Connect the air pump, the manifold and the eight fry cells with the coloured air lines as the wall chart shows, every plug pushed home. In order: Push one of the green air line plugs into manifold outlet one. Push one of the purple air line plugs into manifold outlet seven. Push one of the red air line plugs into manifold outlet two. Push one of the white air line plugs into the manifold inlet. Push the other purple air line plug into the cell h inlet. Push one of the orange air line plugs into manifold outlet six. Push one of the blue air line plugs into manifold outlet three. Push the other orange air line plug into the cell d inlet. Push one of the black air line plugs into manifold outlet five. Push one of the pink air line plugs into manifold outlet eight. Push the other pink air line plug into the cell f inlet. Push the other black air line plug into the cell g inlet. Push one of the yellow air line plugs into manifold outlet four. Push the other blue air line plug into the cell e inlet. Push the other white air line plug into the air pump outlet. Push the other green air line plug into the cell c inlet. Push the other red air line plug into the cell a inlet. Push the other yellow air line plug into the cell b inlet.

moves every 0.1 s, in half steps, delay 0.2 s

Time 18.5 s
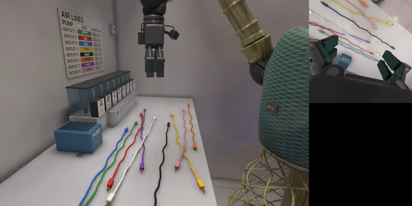C517 R502519393500600500510500400112e568413481

hold
B495500495
B482500485
B469501474
B465501470
R504496502 B471501476
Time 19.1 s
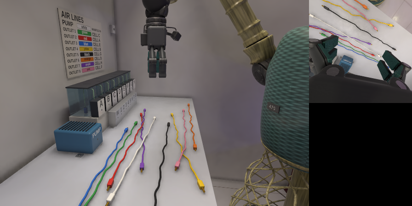C517 R506520398501600500507500400112e573413483

B485500488
R492506496
hold
hold
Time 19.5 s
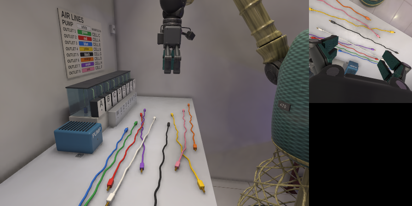C517 R516519408500600500501500400112e590413490

hold
hold
hold
Re507492489
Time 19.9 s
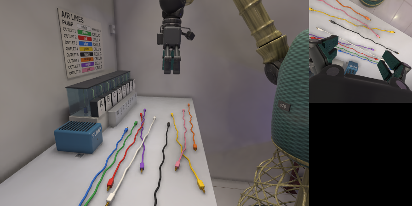C517 R516519408500600500501500400112e590413489

Re522478466
Re533470449
R500498497e537470441
Re537472438
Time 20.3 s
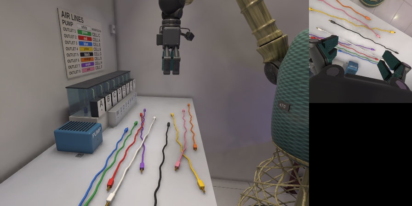C517 R516519408500600500501500400112e592410486

Re534476438
Re534478438
Re529482444
hold
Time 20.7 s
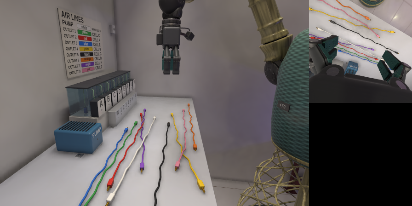C517 R516519408500600500501500400112e599404473

hold
hold
hold
hold
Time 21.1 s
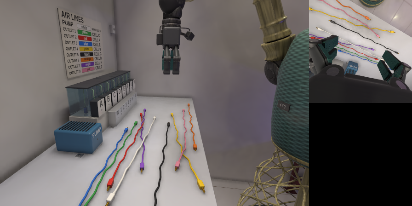C517 R516519408500600500501500400112e603402466

R490514513500514500460
R477532529500528500460
R466548544500536500460
R460556552500542500464
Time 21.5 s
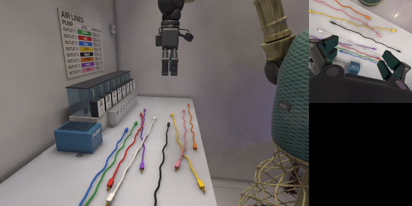C517 R515521410500600500494500400106e603402465

R458560556500548500500
R458562556501554502500
R458562556501556502500
R458560556501556502500
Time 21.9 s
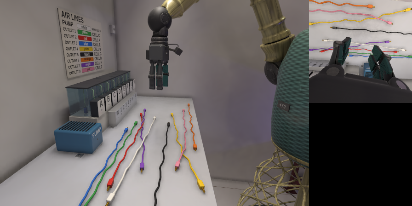C517 R506534422501600500460500408061e596406461

R458560559501558502500
R458562559501560502500
R458560556501560502500
R458560556501558502500
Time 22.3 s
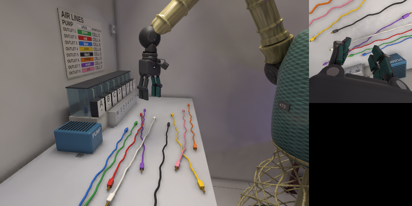C517 R496548434501600500425500434061e587411455

R458560556500556500500
R458560556500554500500
R458560556501550502500e449546498
R461556550501544502500
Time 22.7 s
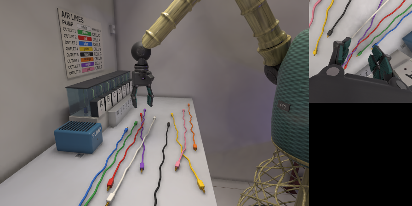C517 R487561447501600500404501473061e575420450

R469548544501538502500
R477536532501532502500
R487518516500518503500
R495504504
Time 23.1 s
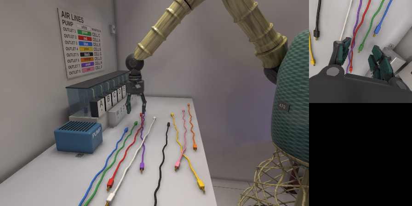C517 R479573457501600500400501506061e565430450

R500498500501500502500
R502500499
R500504497500500500463
R497524497500502500500
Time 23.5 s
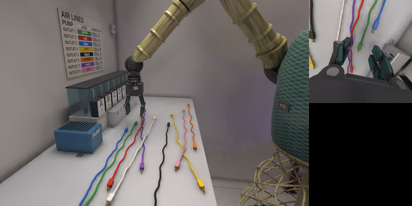C517 R477574459500600500401500511061e563432450

R496546495500504500500
R496562493500504500500
R496564495
R500552500500502500500
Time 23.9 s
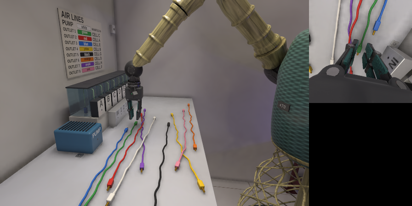C517 R477581458500600500401500513024e560435449

R500534500
R502516499
hold
hold
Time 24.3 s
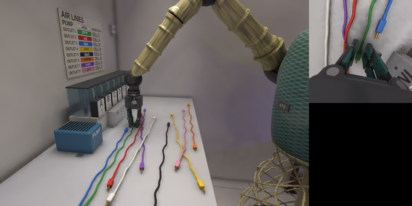C517 R477591458500600500401500514023e554442449

hold
R502506499500500500490
R502504499500500500490
R502502499500500500490
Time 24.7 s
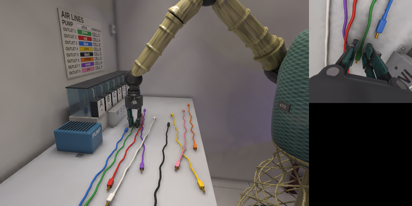C517 R477591458500600500401500514023e554442449

R500502497500500500493
R500502497500500500493
R502502499500500500493
R500502500
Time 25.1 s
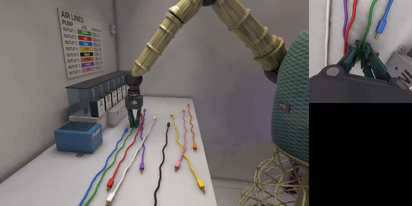C517 R477591457500600500401500514013e554442449

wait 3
R500476500
R500450500500496500500
R502448499500484500500
R501464502500470500500
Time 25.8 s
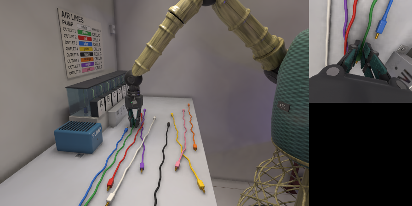C517 R477590457500600500401500514013e555441448

R499474506500458500500
R499474508500452500500e510482546
R501474510500446500500e509484555
R500476513500442500500
